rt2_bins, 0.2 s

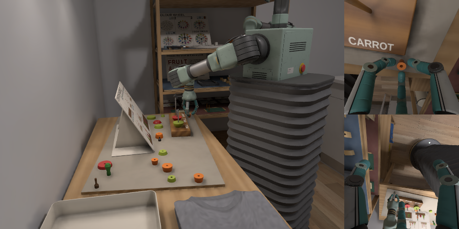R 349 -263 1136, 0 0 -100, -64 77 0, 142, tips 0 -82 147, 71 41 147, -71 41 147. L 541 60 840, 0 1 -100, 100 7 0, 31, tips 0 24 146, 20 -11 147, -20 -12 146. Base. Camera -546 1075 1306, 74 -60 -30, -63 -77 -3

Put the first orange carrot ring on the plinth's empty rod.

0 128 128 128 128 128 128 0 128 128 128 128 128 128 128 128 128 128 128 125 128 128 128 200 128 128 128 128 128 128 128 128 128 128 128 128
